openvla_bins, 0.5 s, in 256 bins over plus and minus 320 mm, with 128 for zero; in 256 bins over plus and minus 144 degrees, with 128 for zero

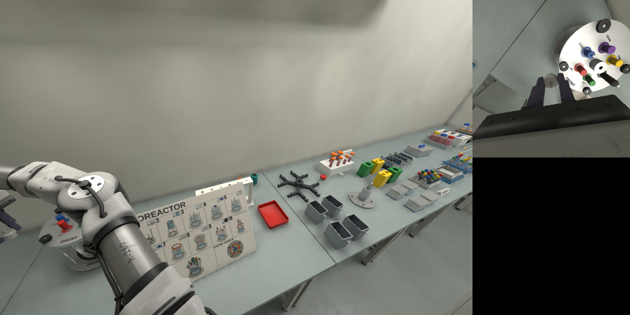R -635 207 434, 1 83 56, 15 -56 81, 26. Base. Camera 699, 0 -83 -56

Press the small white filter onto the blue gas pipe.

128 128 128 128 128 128 0 168 112 128
